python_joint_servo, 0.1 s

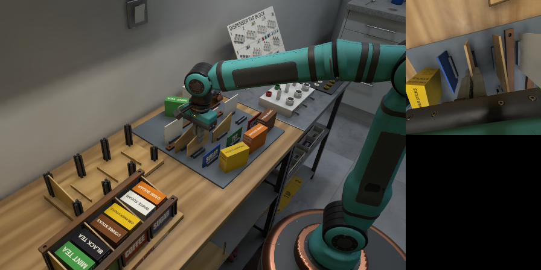R joints -21 -3 114 0 69 111, 566 197 80, 0 0 -100, 100 1 0, 3. Camera 20 881 780, 48 -62 -62, -77 -64 5
arm.servo_j([-0.372, -0.057, 1.988, -0.002, 1.210, 1.931])
arm.gripper.move(0.003)

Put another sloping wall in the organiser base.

arm.servo_j([-0.426, -0.027, 1.873, -0.002, 1.295, 1.816])
arm.gripper.move(0.000)
